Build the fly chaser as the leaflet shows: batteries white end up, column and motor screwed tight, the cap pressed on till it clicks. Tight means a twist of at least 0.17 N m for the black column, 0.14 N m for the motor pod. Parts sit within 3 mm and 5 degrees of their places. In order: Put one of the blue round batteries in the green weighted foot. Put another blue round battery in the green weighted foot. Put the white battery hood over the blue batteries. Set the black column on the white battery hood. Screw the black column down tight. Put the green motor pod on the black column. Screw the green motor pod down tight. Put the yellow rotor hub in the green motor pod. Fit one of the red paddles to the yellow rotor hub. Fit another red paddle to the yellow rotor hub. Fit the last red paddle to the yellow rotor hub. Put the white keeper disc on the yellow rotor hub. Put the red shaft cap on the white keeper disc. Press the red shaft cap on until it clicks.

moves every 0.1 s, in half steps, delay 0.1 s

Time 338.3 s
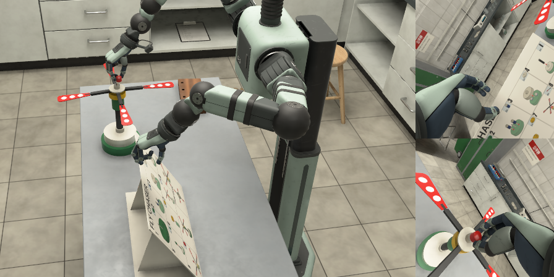C538 R429748653500600500409500459008t512526605i520551606m505541604r492536547e492645680 L468744535500600500600500495034t512484605i520438606m505437605r492467556e556687510

R500500504t502509498
R498500504t502505499i499493498m500501500
R496502504498500500500m500502500r500500501
R494504503496500500500
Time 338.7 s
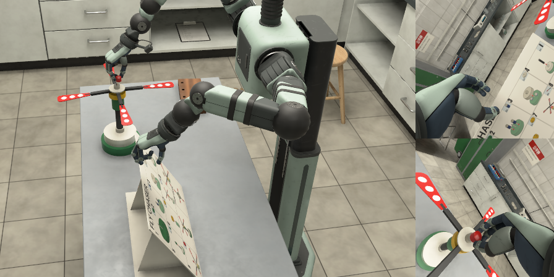C538 R429748653500600500409500459008t512526604i520551606m505541604r492536547e492645680 L468744535500600500600500495034t512484605i520438606m505437605r492467556e556687510

R494508503494500499500r500499502
R496508504
R498510504
R500510502
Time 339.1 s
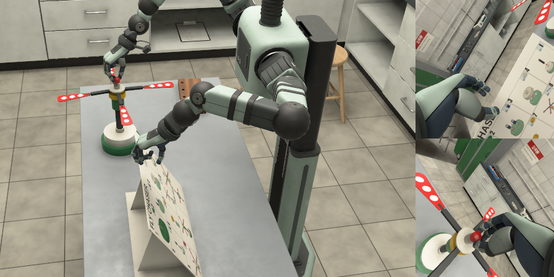C538 R427750653500600497409499459009t512525605i521551606m505543604r492535549e490647682 L468744536500600500600500495034t512484605i520438606m505437605r492467556e556687510

R502508502
R502504502
R502502502
hold
